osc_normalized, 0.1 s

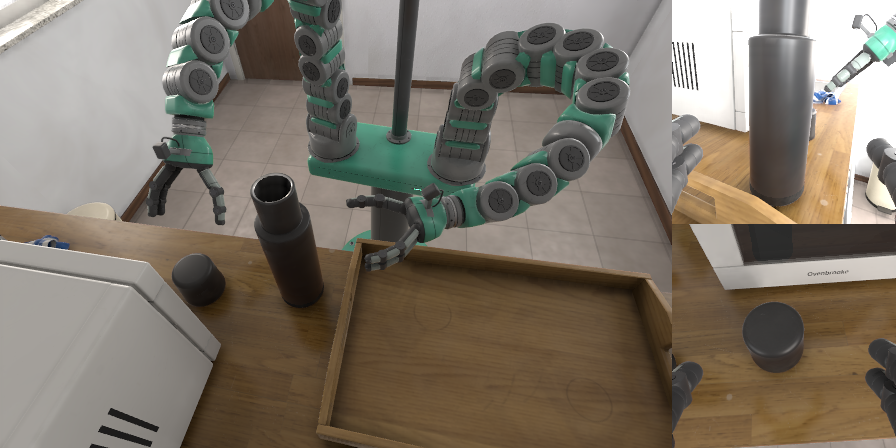R 677 -269 154, 67 8 -74, 11 -99 0, 120, tips 0 -69 146, 12 68 146, -12 68 146. L 621 69 148, 52 -86 0, -86 -52 0, 120, tips 0 69 145, 12 -68 147, -12 -68 147. Camera 997 186 663, -57 -26 -78, -33 94 -7

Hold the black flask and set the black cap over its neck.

[0.000, 0.000, 0.000, 0.000, 0.000, 0.000, -0.91, 0.000, 0.000, 0.000, 0.000, 0.000, 0.000, 0.000, 0.000, 0.000, 0.000, 0.000, 0.000, 0.000, 0.000, 0.000, -0.90, 0.000, 0.000, 0.000, 0.000, 0.000, 0.000, 0.000, 0.000, 0.000]
